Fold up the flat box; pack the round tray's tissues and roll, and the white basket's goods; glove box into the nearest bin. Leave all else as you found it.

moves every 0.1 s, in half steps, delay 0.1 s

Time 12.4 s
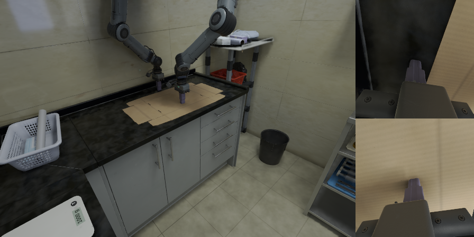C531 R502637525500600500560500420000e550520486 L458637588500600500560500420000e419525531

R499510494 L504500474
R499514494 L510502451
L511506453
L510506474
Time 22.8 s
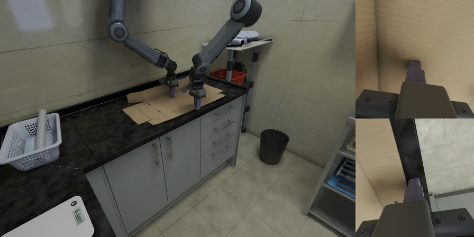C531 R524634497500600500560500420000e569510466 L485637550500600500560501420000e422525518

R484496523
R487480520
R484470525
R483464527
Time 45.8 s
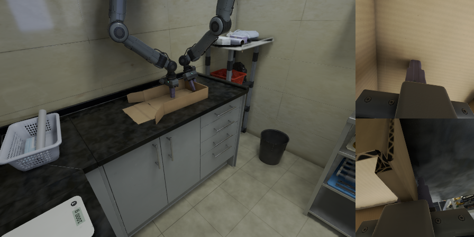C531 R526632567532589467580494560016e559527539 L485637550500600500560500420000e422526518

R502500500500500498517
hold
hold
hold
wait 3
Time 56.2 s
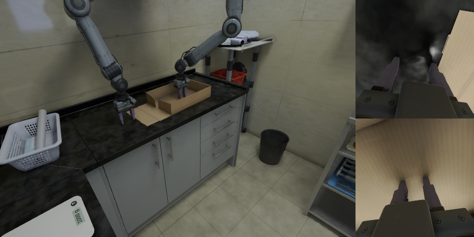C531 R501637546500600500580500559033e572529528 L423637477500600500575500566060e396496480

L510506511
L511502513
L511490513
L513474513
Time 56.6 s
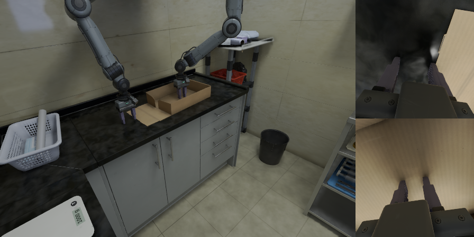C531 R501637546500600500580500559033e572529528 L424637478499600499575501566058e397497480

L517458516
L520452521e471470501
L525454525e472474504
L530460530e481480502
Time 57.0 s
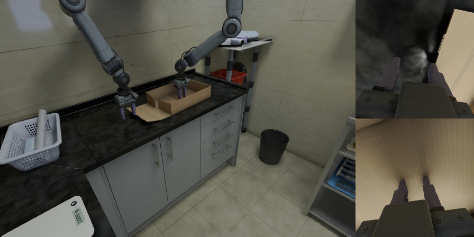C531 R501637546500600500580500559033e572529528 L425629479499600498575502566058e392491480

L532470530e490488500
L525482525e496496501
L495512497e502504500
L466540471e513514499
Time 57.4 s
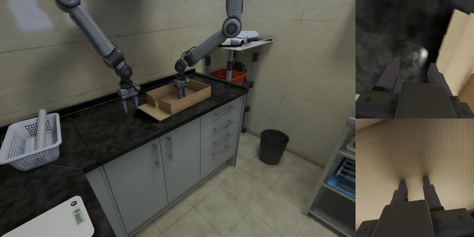C531 R501637547500600500580500559033e572529528 L429622483499600498575502566058e388488480

L466560471e527532500
L479564485e534542504
L501542502
L517514516
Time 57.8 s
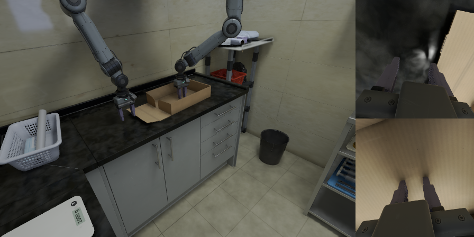C531 R501637547500600500580500559033e572529528 L424634478500600500575500566060e394494480

L514500512
L512500511
hold
hold
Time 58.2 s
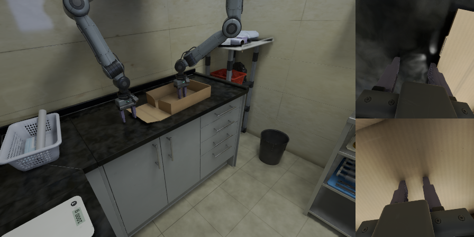C531 R501637547500600500580500559033e572529528 L425635479499600499575501566058e395495480

L513486513508500485500
R500514500 L518472519510500474500
R500502502500500500500 L496502499499500504500
L488518491494500515500
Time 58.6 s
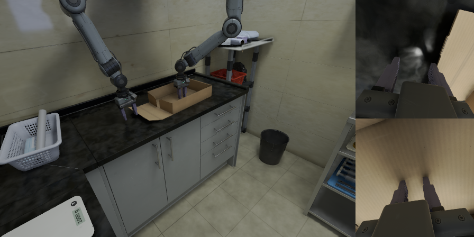C531 R501637547500600500580500559033e572529528 L426632481508600503575492566060e392493481

hold
L494498499
hold
hold
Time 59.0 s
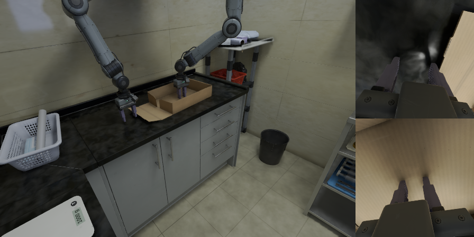C531 R501636547500600500580500559033e572529528 L425634480502600500575498566060e394495480

R502502500 L502504499500498502500
R500506500 L503506497499498504500
R500510500 L508504500499498504500
R500514500 L513500507
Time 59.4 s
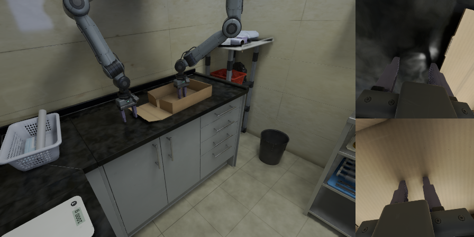C531 R501637547500600500580500559033e572529528 L426635479501600500574499567060e395495480

R500516500 L513490515504500491500
L514476518510502478500
L521470524511502472500
L524472526511500470500
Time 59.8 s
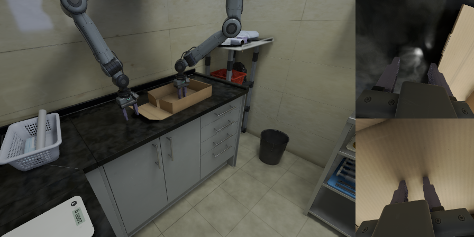C531 R501637547500600500580500559033e572529528 L429632481510599503574490566059e393493480

L526480529511500472500
L525488531512502476500
L529496532511502478500
L532500530509502480500
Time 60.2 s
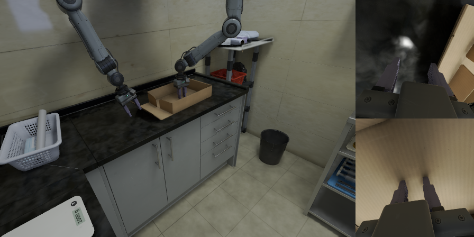C531 R501637547500600500580500559033e572529528 L433628485527596509572473564059e388490482

L544480539510502476500
L558454551511504470500
L566450557510504476500e478492522
L570466558e489504518
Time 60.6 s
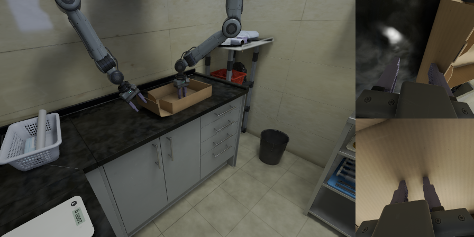C531 R501637547500600500580500559033e572529528 L444622494546587516566454559060e386490485

L569484556
L573498557
L571508554
L563510548
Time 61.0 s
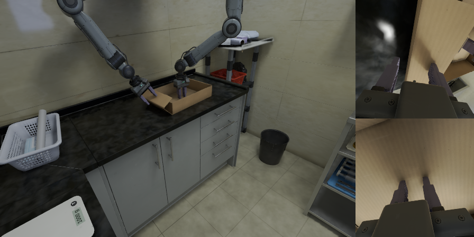C531 R501637547500600500580500559033e572529528 L456619505548586518565452559060e386493488

L551506543488502505500
L544502539476504513500
L530504530473504518500
L513510515476502523500
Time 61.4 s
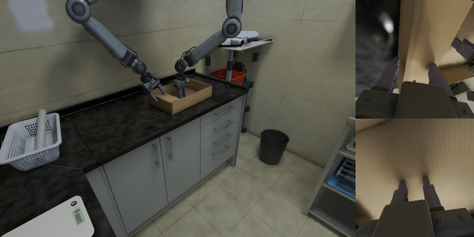C531 R501637547500600500580500559033e572529528 L469620515543590507569462562060e391500491

L503512505480500524500
L501512502481500520500
L500510502488500514500
hold
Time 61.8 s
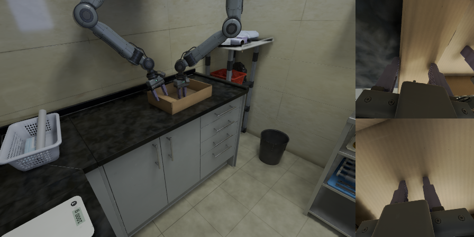C531 R501637547500600500580500559033e572529528 L470622516528596493573483566061e396505493

hold
hold
L498512500485500505495
L495520497469502509487
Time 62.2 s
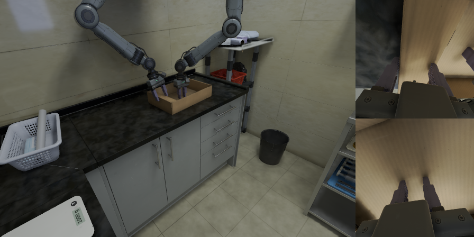C531 R501637547500600500580500559033e572529528 L470622516527596491573486566060e397506493

L491524496466502506500
L487524493465500500484
L492524498467500492500
L494520499474498490496
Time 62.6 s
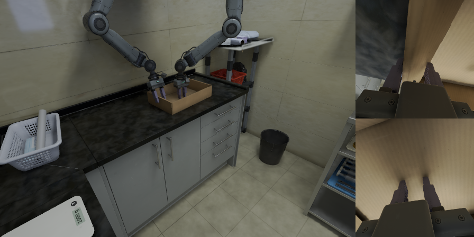C531 R501637547500600500580500559033e572529528 L468627514524591466574505567044e404513498

L494514499485498494500
L496508501
L496504501498500500500
hold
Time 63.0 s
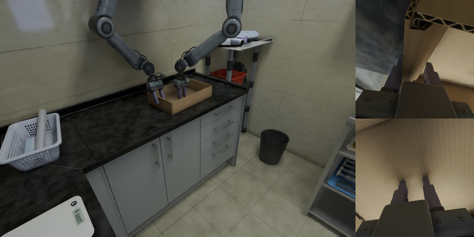C531 R501637547500600500580500559033e572529528 L468629514528587458574508567042e408517503

hold
L496504501500500502490
L496504501500500502490
L496502499500500500490
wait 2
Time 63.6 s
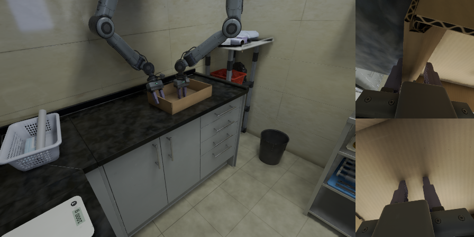C531 R501637547500600500580500559033e572529528 L468629514528586458574508567042e408517503

L501502504500500500490
L501502504498500501490
L501502504498500501490
L501502504500500500490
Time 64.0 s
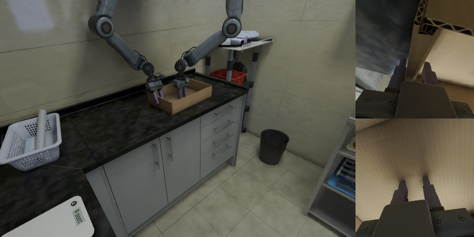C531 R501637547500600500580500559033e572529528 L467629513528586458574509567033e408517503

L501502504500500502490
L501504504497500503490
L498504501497500503490
L493502496
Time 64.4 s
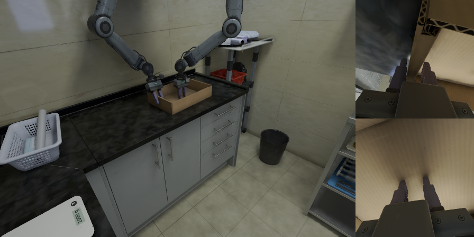C531 R501637547500600500580500559033e572529528 L467629513529586459574507567031e407517502

L487502493
L484502490495502505490
L484498488494502507490
L484494488494502507490
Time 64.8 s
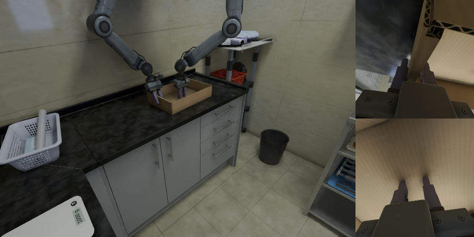C531 R501637547500600500581500559033e571529528 L466629513531586460574505567027e406516501

L488494489494500507490e496500507
L492496490494500507490
L494496490494502507490
L494496492494502507490
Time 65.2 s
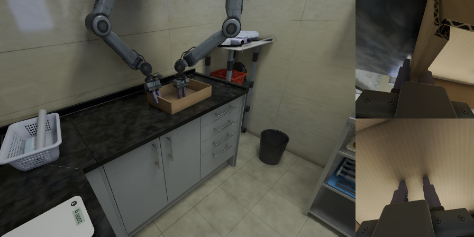C531 R501637547500600500581500559033e571529528 L465628513530587460574505567020e405515502

L496498493494500507490
hold
hold
L498496493495502505492
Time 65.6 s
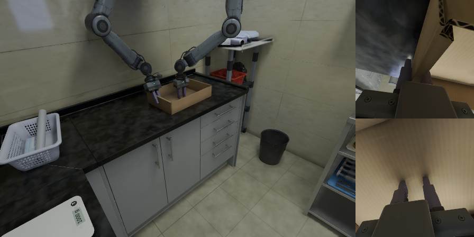C531 R501637547500600500581500559033e571529528 L465628512530587460574506567016e405515502

L498496493495502505492
L499496496495500503493
L499494496495500503493
L497494495497500503493
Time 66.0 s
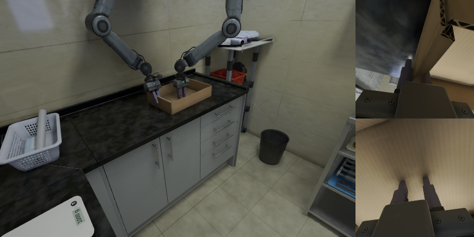C531 R501637547500600500581500559033e571529528 L465628512529587459574507567014e405515502

hold
L497496495
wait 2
L499506498497500503508
L500512498
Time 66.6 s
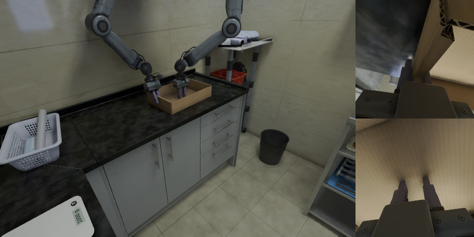C531 R501637547500600500581500559033e571529528 L465628512529587459574507567014e405515502

L502516499
L502518499
L502516500498500501500
L500516500
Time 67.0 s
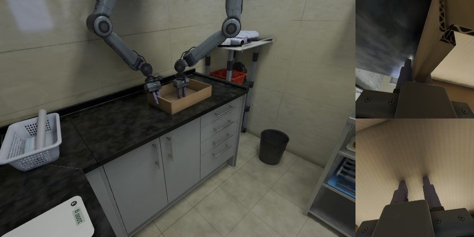C531 R501637547500600500581500559033e571529528 L465630512528586458574508566016e406516502

L500514502
L500514502498500501507
L501514502
L501514502
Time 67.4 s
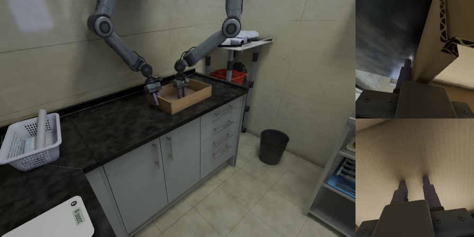C531 R501637547500600500581500559033e571529528 L465631511528587458574508566017e407517503

L501514502
L502514500
L502514500
hold
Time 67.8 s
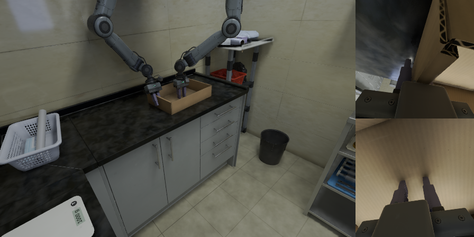C531 R501637547500600500581500559033e571529528 L465631512527587459574508566017e407517503

hold
hold
L502514500
L502516500
